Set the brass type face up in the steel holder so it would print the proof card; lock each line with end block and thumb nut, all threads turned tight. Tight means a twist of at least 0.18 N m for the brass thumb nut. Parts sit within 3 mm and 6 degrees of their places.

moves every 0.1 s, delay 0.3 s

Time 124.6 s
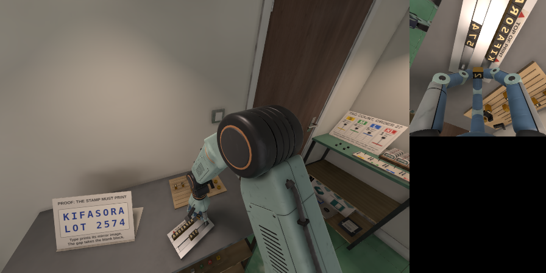C532 R493664336499600501460498592011t500483645i516509646m496502645e520528295

R500500498
hold
R500500500500500500500
hold
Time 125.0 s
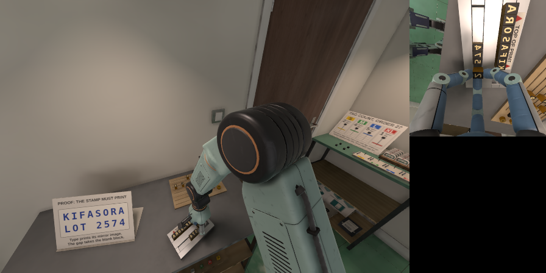C532 R493664330500600500479500598011t500483645i516509646m496502645e519527293

hold
R501503501496500503500
R502506502493500506500
R502509502495500505500
R501510501498500503500
R500509500499500501500
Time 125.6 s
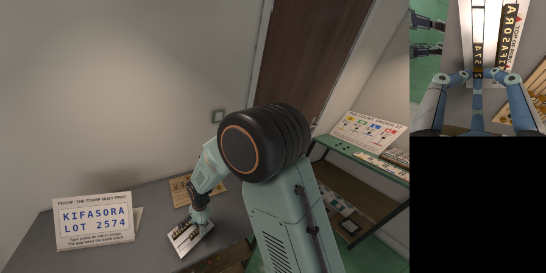C532 R494666330496600495479504598011t500483645i516509646m496502645e520528296

R500508500
R500507500
R500505500
R498503498
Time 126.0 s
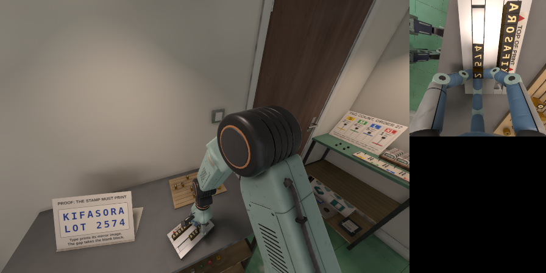C532 R494669331494600493479506598011t500483645i516509646m496502645e519531299

R496502496
R494501495
R494500494
R495500495
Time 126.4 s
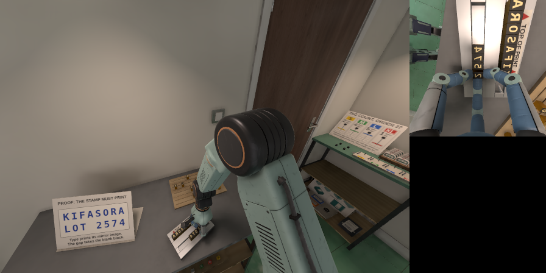C532 R493671330494600493479505598011t500483645i516509646m496502645e518532300

R496500497
hold
hold
R500499500
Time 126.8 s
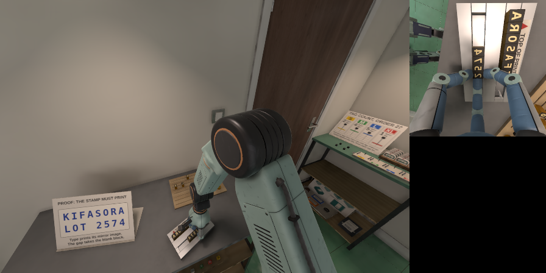C532 R491672328494600493479505598011t500483645i516509646m496502645e517531299

hold
Rt500507497i491492495m506497496
Rt500502499i497497499m502499499
Rt500499500i501501500m499501500
Rt500497500i503502500m497502500
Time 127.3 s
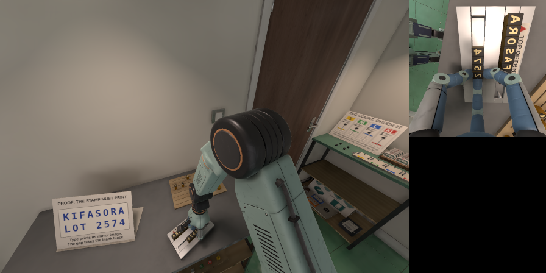C532 R491671328494600493479505598011t500483645i516509646m496502645e517531299

Rt500496500i503502500m496502500
hold
Rt500499500i500499500m492505501
Rm490506501
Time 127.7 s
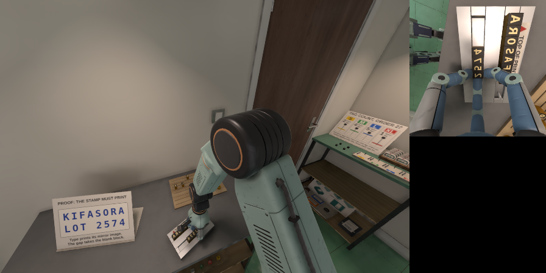C532 R491671328494600493479505598016t500480646i518511646m494503645e517531299

Rt500500501i500499500m491506501
hold
hold
R500496500
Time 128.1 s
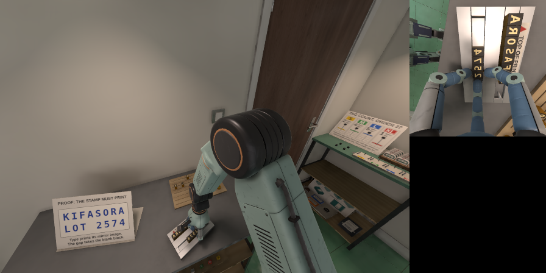C532 R491671328494600493479506598024t500478646i519511646m485508646e517531299

R500490502500498500500
R500484509501493500500
R500483517501487501500
R500487529502477501500
